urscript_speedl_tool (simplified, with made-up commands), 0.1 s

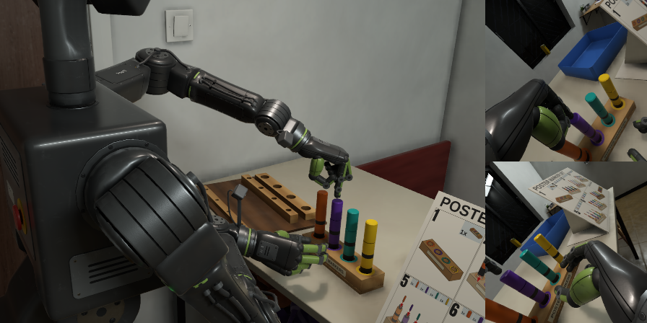R 163 561 969, 77 28 58, 60 0 -80, 33, tips 15 23 124, 24 70 125, 6 71 125, -10 40 66, -22 39 59. L 220 473 1052, 25 97 -7, -97 25 3, 0, tips 21 -44 80, 18 -46 124, 6 -43 74, -10 -41 66, -22 -39 60. Base. Camera 1405, 1 36 93, 100 -2 0

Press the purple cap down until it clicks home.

right: speedl(in_tool([0.000, 0.000, 0.000, 0.00, 0.00, 0.00]), a=5)
right: rq_move(168)
right: set_thumb([0.000, 0.000, 0.000])
right: set_index([0.000, 0.000, 0.000])
right: set_middle([0.000, 0.000, 0.000])
right: set_ring([0.000, 0.000, 0.000])
right: set_little([0.000, 0.000, 0.000])
left: speedl(in_tool([-0.005, 0.011, 0.045, 0.00, 0.00, 0.00]), a=5)
left: rq_move(255)
left: set_thumb([0.000, 0.000, 0.000])
left: set_index([0.000, 0.000, 0.000])
left: set_middle([0.000, 0.000, 0.000])
left: set_ring([0.000, 0.000, 0.000])
left: set_little([0.000, 0.000, 0.000])
set_base([0.000, 0.000, 0.00])
